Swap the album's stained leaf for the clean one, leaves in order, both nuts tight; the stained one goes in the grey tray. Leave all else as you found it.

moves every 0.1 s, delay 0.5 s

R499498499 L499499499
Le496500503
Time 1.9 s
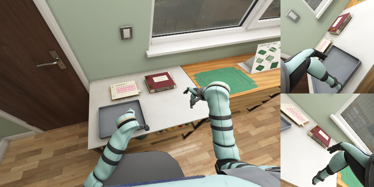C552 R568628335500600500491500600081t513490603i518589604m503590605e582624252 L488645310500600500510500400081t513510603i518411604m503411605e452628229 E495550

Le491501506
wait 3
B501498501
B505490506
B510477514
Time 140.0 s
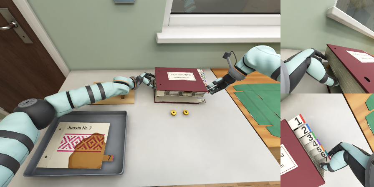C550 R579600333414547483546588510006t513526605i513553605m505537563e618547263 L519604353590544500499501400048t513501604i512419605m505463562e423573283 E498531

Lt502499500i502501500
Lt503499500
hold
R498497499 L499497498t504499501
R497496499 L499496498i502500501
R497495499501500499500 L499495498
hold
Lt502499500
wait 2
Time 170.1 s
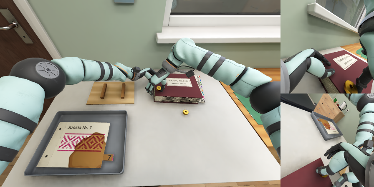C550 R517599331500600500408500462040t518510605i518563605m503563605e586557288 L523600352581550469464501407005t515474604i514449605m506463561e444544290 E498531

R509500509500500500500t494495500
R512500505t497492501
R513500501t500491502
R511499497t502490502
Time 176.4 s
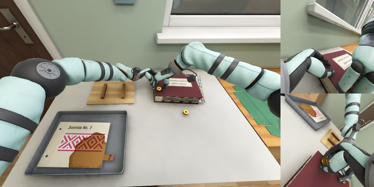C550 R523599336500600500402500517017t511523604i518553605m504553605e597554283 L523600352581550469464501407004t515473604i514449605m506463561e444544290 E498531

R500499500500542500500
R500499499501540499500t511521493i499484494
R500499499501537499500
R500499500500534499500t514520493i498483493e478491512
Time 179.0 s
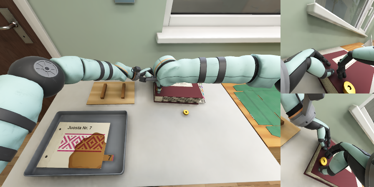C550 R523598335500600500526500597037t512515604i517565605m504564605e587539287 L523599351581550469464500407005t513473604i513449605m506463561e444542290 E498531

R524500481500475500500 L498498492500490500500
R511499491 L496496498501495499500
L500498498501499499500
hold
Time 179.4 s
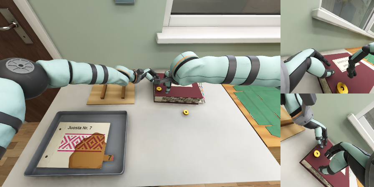C550 R531592330500600500498500600035t512515605i517563605m503563605e598537281 L524598349585550484481500402006t513474605i513448606m505463562e434543290 E498531

hold
hold
R509498491500490500500 L500498496500496500500
R518498483500480500500 L499498494500491500500
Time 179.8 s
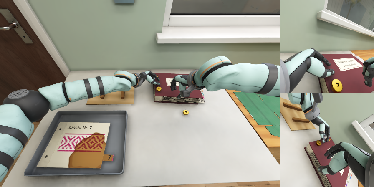C550 R539592323499600501471499596035t512515605i517563605m503563605e613538268 L523598347586550493492500400006t513474605i513448605m505463562e422565286 E498531

R521498480500478500500 L499497493501489500500
R521500481500478500500 L500498494501489499500
R521507482500477500500 L499501495500490499500
R519516484500479499500 L499503496500492500500
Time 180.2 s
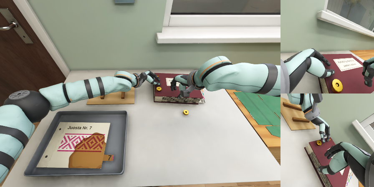C550 R540592323500600500469500595035t512515605i517563605m503563605e613538268 L523598347586550494493500400006t513474605i513448605m505463562e423566286 E498531

R511529490500487499500 L499506497500495500500
R504537496 L499508498
R500525499 L500507499
hold
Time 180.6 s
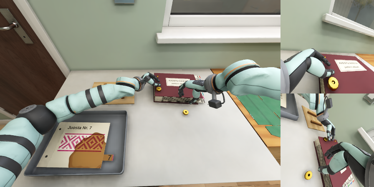C550 R549593315499600500439500579035t512515605i517563605m503563605e622536256 L523598345586550508509500400006t513474605i513448605m505463562e422578282 E498531

Lt494502500
Lt493503500
hold
R500499499 Lt492503500i499499501
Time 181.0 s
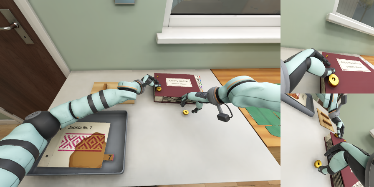C550 R554606312500600500427500568035t512515605i517563605m503563605e625540251 L522600345586550513516500401004t518472605i513448605m505463562e424583280 E498531

R500503499 Lt491504500
R499510500 Lt490504500
R499513500499501501500 Lt489504500
R500511500 Lt488504500i498498500
R500507500500500500500 Lt488505500i499497500
R500504499 Lt487505500i499497500
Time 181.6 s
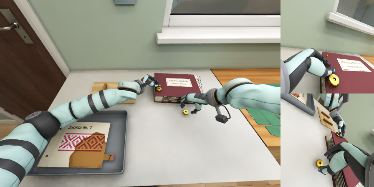C550 R554607312500600500427500568035t512515605i517563605m503563605e625540252 L522600345586550513516499401004t518473604i514448605m505463562e424583280 E498531

R499501499 Lt486505499
hold
R500499500 Lt485505499i499498500
Lt484506499
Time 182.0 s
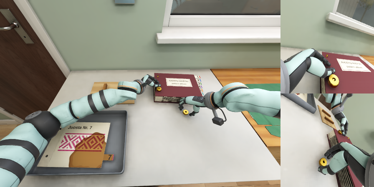C550 R554612312499600499427500569035t512515605i517563605m503563605e625543253 L523600345586550513516499401004t517473604i513448606m505463562e424583280 E498531

Rt500501500
Rt500505500i500495500m500495500 Lt483506499i500501500
hold
Rt500506500m500495500 Lt482506499
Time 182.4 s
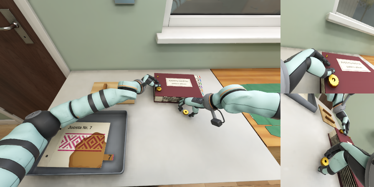C550 R553613312499600500427500569035t512515605i517563605m503563605e625544254 L523600345586550513516499401005t516472604i513447606m505463562e424583281 E498531

R499499500t500506500i500495500m500495500 L500506498
Rt500506500i500495500m500495500 Lt482507499
Rt500506500i500495500m500495500
Rt500501500i501500500m500495500 Lt481507499
Rt500505499i500498500m500499500 Lt481507498
Rt501510497i500495498m500498498 Lt481507498
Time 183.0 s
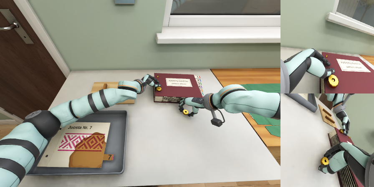C550 R554613312500600499427500569027t513519605i517558605m503558605e625544254 L523600345586550513516499401005t515473604i513447606m505463562e424583281 E498531

Rt501515496i499492498m500497498
Rt501516495i499491497m501495498 Lt481508498
hold
hold
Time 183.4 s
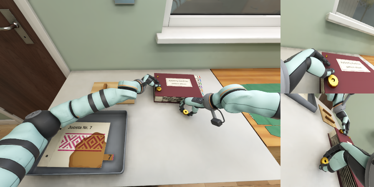C550 R554613312500600499427500569020t512522605i518555606m503554606e625544254 L523600345586550513516499401005t514473605i513447606m505463562e424583281 E498531

Lt480508497
Rt501514496
R498499500
Lt480509498
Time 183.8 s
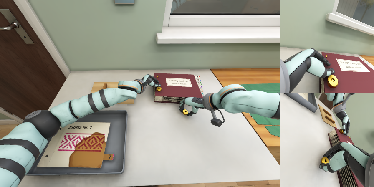C550 R554613312500600499427500569018t513524605i518554605m503554605e625544254 L523600345586550513516499401005t514473605i513447606m505463562e424583281 E498531

Lt480509498
hold
hold
R499493500 Lt480509498
R499485500501499499500
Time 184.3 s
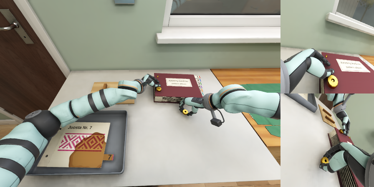C550 R553613312499600500427500569018t513524605i517554605m504554605e625544254 L523600345586550513516498401005t513473604i513447606m505463562e424583281 E498531

R499472500501497499500
R499461501500495500500 Lt480509497
R496459506500493500500
R491465514500493500500
R484479527499494500500e485500527
R477491539500494500500
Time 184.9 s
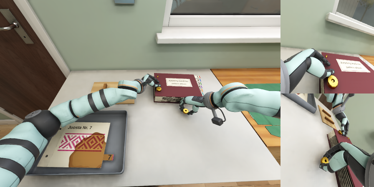C550 R553610312500600500427500568018t513524605i517554605m504554605e625543253 L523599345586550513516498401006t513474604i513447606m505463562e424582281 E498531

R474497544500494500500
R474498545500494500500
R475498545501494500500
R475499544501495500500
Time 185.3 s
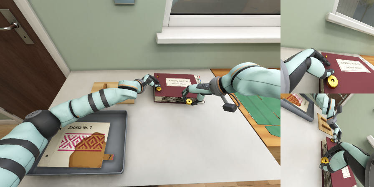C550 R552594315500600501421500561018t513524605i517554605m504554605e624538254 L523599345586550513516499401005t513473604i513447606m505463562e424583281 E498531

R475499544501495500500 Lt480508498
R475499544502494499500
R479501538501495499500
R483503530501496500500
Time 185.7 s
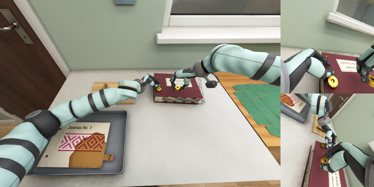C550 R541592334500600499415500553018t513524605i517554605m504554605e612542271 L523600345586550513516498401006t513474604i513447606m505463562e424582281 E498531

R489507520501497500500t500514496m500494497
R494508512501498500500 Lt480507497
R498505506
R500502501501500499500 Lt481506497
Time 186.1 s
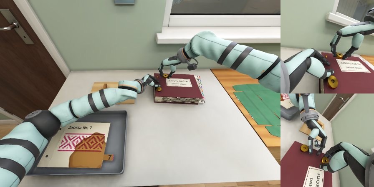C550 R530592353500600499410500544018t513524605i517554605m504554605e593547285 L523600345586550513516498401006t513474604i513447606m505463562e424582281 E498531

hold
hold
Lt482506498
hold
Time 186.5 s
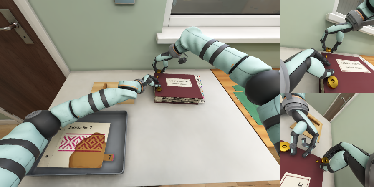C550 R525594363500600499408500539018t513524605i517554605m503554605e579551291 L523599345586550513516498401006t513474604i513447606m505463562e424583281 E498531

L499505498
L499501498t482505498
L499499499t483505498
R499498499 L499500500
L499502500t489506499
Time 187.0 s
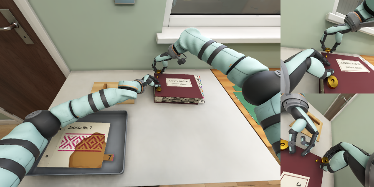C550 R525595364500600500408500539018t513524605i517554605m503554605e579551291 L523600345586550513516498401005t513473604i513447606m505463562e424583281 E498531

L499505499t491505500
L499507499t492504500
L499509499t493504500
L500509499t493504500
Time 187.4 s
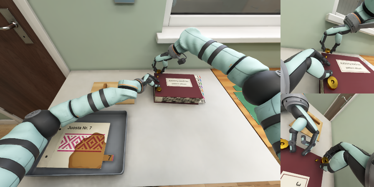C550 R525595364500600500408500539018t513524605i517554605m503554605e579551291 L523599345585550513516499401005t507473603i513447606m505463562e424582280 E498531

Lt491504500
Lt491504500
Lt491504500
hold
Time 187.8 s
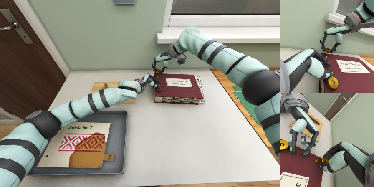C550 R525594364501600500408500539018t513524605i517554605m503554605e579551291 L523599345586550513516500401006t509473604i513447606m505463562e424583281 E498531

R500500496
R498502489500499501500 Lt491505500
R498504488
R500504494e502500500 Lt491505500
R501502498
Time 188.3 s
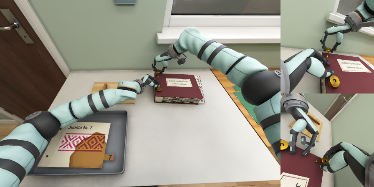C550 R525595364501600500408500539018t513524605i517554605m503554605e579551291 L523600345586550513516499401005t512473604i513447606m505463562e424583280 E498531

R500502499
R500503499 Lt491505500
R501502499500501500500 Lt492505500
R501501500500507500500
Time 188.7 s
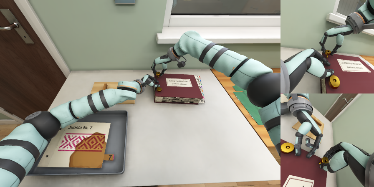C550 R524596360500600500408500539018t512524605i517554605m503554605e582552290 L522600345586550513516499401005t512473604i513447606m505463562e424583280 E498531

R500501500500514500500
R500499500500523500500
R500499500500533500500
R500499500500536501500 Lt492505501
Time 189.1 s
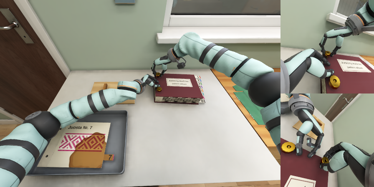C550 R524597360500600500408500539017t512524605i517554605m503554605e583551290 L522600345586550513516499401006t512473604i513447606m505463562e424583280 E498531

R500499500500532501500 Lt493505501
R500499500500522501500
R500499500500510500500
R501499500500503500500
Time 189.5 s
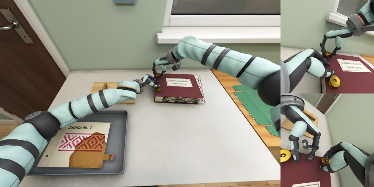C550 R524597360501600500422500563018t512523605i517553605m503553605e586549289 L522600345586550513516499401006t512473604i513447606m505463562e424583280 E498531

hold
hold
Lt493506500
hold
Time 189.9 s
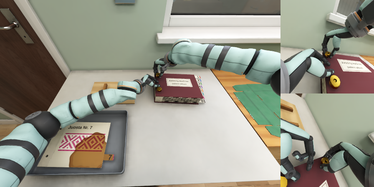C550 R524597360500600500453500588018t511523605i517553605m503554605e587541288 L522600345586550513516500401005t513473605i513447606m505463562e424583280 E498531

R502500500 Lt494506500
hold
Lt494506501
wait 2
Rt501508498i500496499m500497499
Rt499500500i500499500m500499500
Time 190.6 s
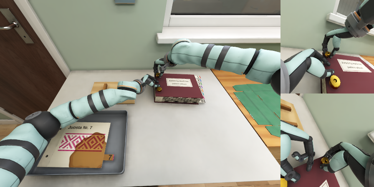C550 R524597360500600500454500589018t511523605i517553605m503554605e587540288 L522600345586550513516500401006t513474604i513448605m505463562e424583280 E498531

R501500499t500499500i500501500m500501500
Rt500498500i500502500m500502500 Lt494507501
Rt500498500i500502500m500502500
Rt500497500i500503500m500503500
Rt501494500i500508500m500507500
Rt501495500i500506500m500506500
Rt501497500
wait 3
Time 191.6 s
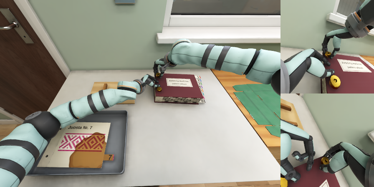C550 R524598360500600500454500589024t511520605i518556605m503556605e587540288 L522600345586550513516500401006t513474604i513448605m505463562e424583280 E498531

R501499500500496500500 Li499499499
R501499500500490500500
R501499499500481500500
R501500499500471500500 Lt494507501i499500500
R499500501500470500500
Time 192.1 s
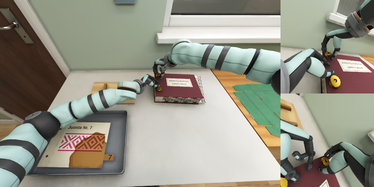C550 R524598360500600500454500589034t512516605i518562605m503562605e587540288 L522600345586550513516500401006t513474604i513448605m505463562e424583280 E498531

R496500504500477500500
R494499503500486500500
R493500498 Lt494507501
R491500496e492498503
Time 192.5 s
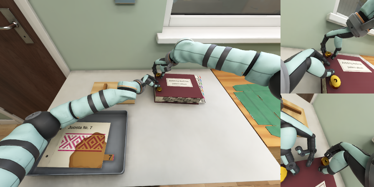C550 R524597360500600500436500576034t512516605i518562605m503562605e588543288 L522600345586550513516500401006t513474605i513447604m505463562e424583280 E498531

R488499499t502505499
R488499504t502508499 Li500500501
R490499508t501510499
R494499510t498512499
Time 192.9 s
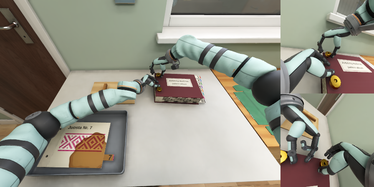C550 R522598361500600500416500554037t512513605i518562605m503562605e584550290 L522600345586550513516500401006t513474605i513448605m505463562e424583280 E498531

R499499511t495511499 Li499499500
R504499510t492508499
R509500508t492504499
R511500503t494499500
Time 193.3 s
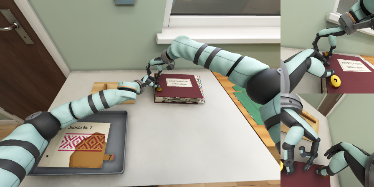C550 R517598362500600500416500554040t517509605i518562605m503562605e580549291 L522600346586550514516500401006t513474605i513448605m505463562e424584280 E498531

R513500499t496496500
R513500495t497493501 Li499498500
R511500491t499490501 Lt494507500i499498501
R508500489t502488502 Li499497501
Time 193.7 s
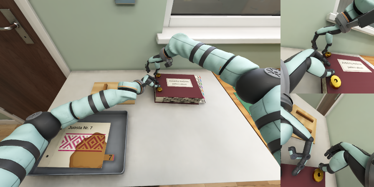C550 R517598366500600500416500554026t515523603i518562605m503562605e575550292 L523600346586549514516500401006t514474605i513448605m505463562e425584280 E498531

R503499488t505488502
R497499488t507491502
R493499490t508495501
R491499495t506500500
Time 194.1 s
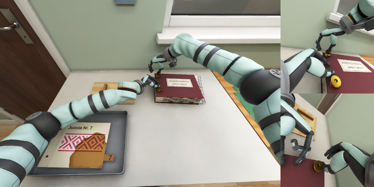C550 R522598366500600500416500554025t508525602i518562605m503562605e578551291 L523600345586549513516500401006t514474605i513448605m505463562e425584280 E498531

R489499499t504502500
R489499503t502504500 Lt494506501i499496500
R491499507t500506500
R495499509t498508500
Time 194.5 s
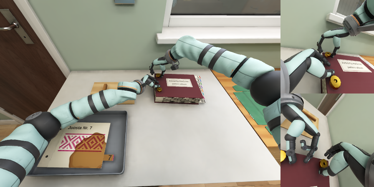C550 R522598362500600500416500554039t510511605i518562605m503562605e583550290 L522600345586550514516500401006t513475604i513448605m505463562e424584280 E498531

R499500511t495509500
R504500510t493509499
R509500508t490507499
R512500504t490502499
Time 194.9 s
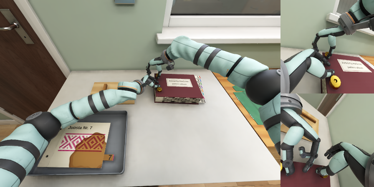C550 R517598362500600500416500554041t517509605i518562605m503562605e580550291 L523600346586549514516500401006t513474604i513448605m505463562e424584280 E498531

R514501500t491497500
R514501496t493494501 Li498498501
R513501491t496490502e513498497 Lt493507501
R509500489t500488502e514497497
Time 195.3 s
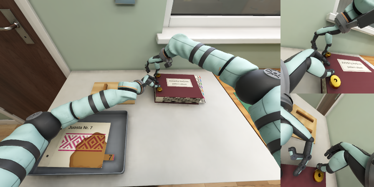C550 R517598366500600500416500554029t519520604i518562605m503562605e575551292 L523600346586549514516500401006t513474604i513447605m505463562e425584280 E498531

R504500488t503488502
R498500488t506491501
R494499491t508495501
R491499495t508499500
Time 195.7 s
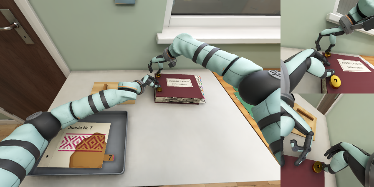C550 R521598366500600500416500554024t507525603i518562605m503562605e577551292 L523600345586549514516500401006t513474605i513447605m505463562e425584280 E498531

R489499499t506502500
R489499503t504505500
R491499507t501508500 Lt494506500
R494499510t499510499
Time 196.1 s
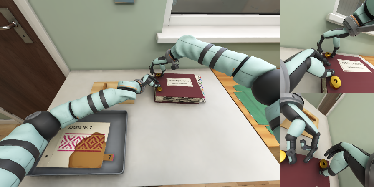C550 R522598361500600500416500554039t508511605i518562605m503562605e583549290 L522600345586550514516500401006t513474605i513448605m505463562e424584280 E498531

R498500511t496511499 Li499496500
R504500510t493510499
R509499508t491507499
R512500504t491502500
